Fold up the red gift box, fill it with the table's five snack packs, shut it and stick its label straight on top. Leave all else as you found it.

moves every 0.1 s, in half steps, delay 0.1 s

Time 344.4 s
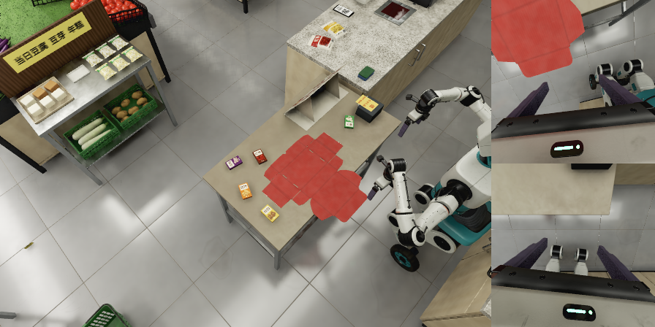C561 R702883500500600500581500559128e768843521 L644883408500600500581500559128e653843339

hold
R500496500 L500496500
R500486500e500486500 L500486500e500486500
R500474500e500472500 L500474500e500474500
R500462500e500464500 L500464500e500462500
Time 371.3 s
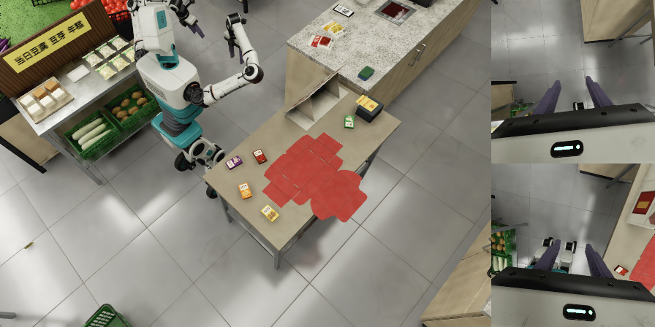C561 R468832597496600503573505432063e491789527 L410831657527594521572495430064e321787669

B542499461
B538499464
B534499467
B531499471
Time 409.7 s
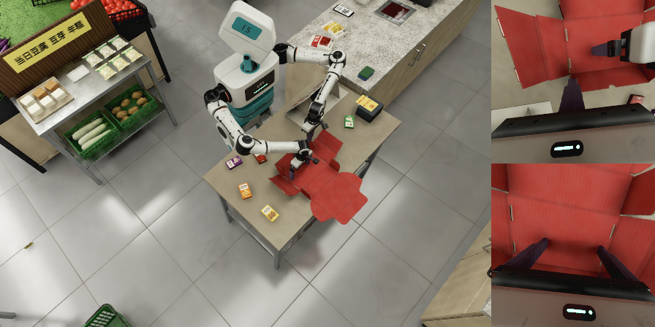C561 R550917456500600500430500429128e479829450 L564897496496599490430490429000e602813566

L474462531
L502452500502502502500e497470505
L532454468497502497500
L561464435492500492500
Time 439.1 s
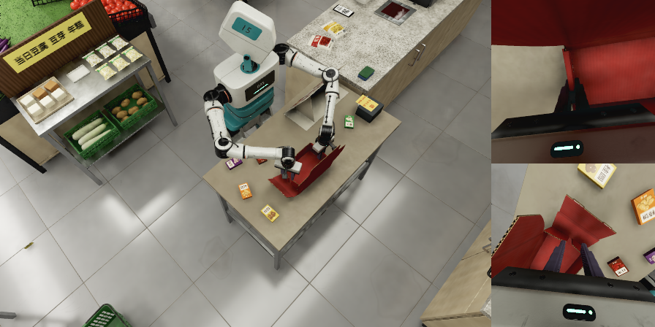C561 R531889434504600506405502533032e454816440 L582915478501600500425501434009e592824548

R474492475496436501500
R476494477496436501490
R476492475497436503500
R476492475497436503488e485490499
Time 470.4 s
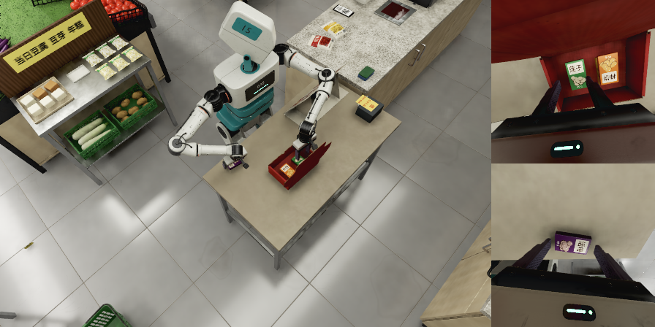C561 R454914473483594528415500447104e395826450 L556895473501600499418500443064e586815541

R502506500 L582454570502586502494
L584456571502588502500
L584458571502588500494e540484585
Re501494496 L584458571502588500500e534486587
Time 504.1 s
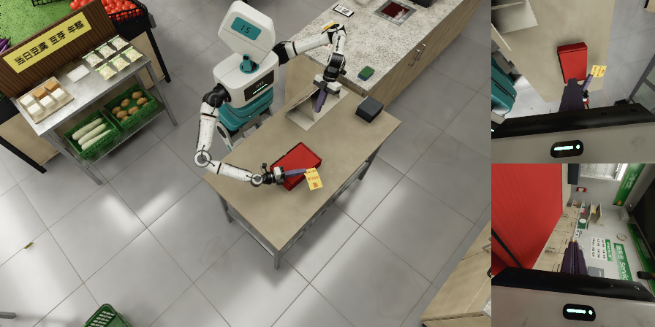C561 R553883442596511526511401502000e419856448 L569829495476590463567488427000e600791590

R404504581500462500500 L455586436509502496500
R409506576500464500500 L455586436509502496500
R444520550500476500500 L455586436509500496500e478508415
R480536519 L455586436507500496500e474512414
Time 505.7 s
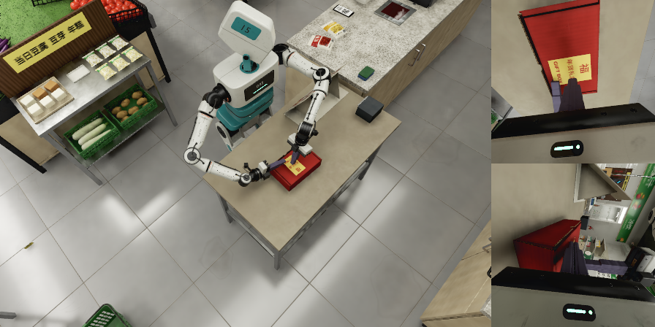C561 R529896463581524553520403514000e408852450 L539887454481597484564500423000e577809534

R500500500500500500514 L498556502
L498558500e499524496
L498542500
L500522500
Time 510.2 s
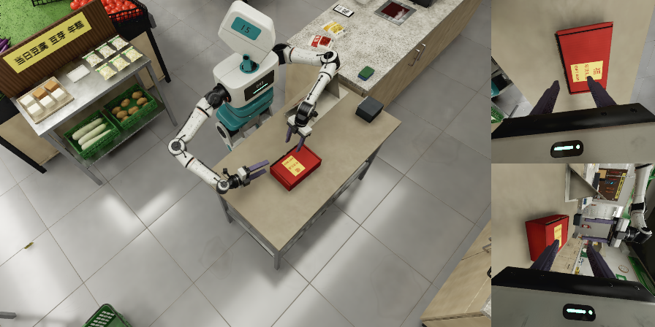C561 R503873444581524553520403513070e393835453 L539872473482597484564499423070e588797549

hold
hold
hold
hold
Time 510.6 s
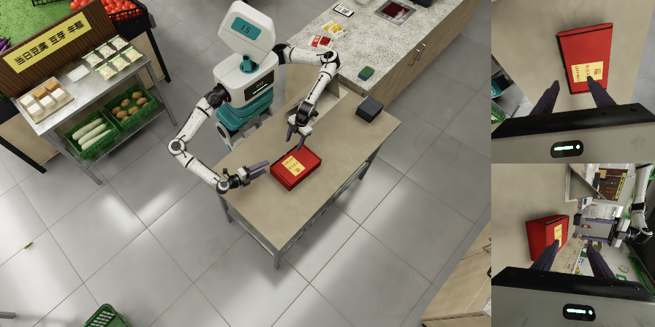C561 R503873444581524553520403513070e392835453 L539872473482597485563500423070e587797549

hold
hold
hold
hold
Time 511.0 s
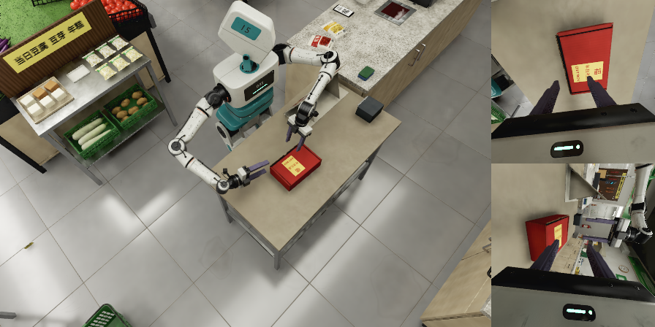C561 R503873444581524553520403513070e392835453 L539872473481597485563500423070e587797549

hold
hold
hold
hold
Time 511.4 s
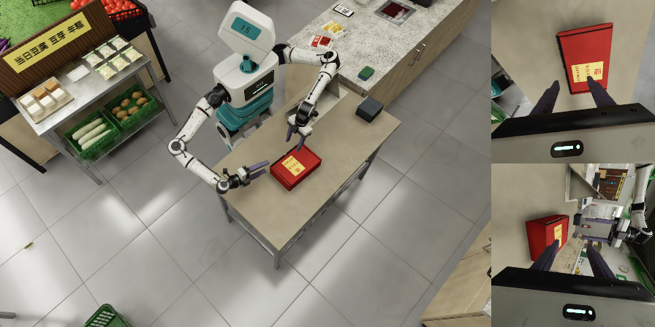C561 R503873444581524553520403513070e392835453 L539872473481597485563500423070e587797549

done
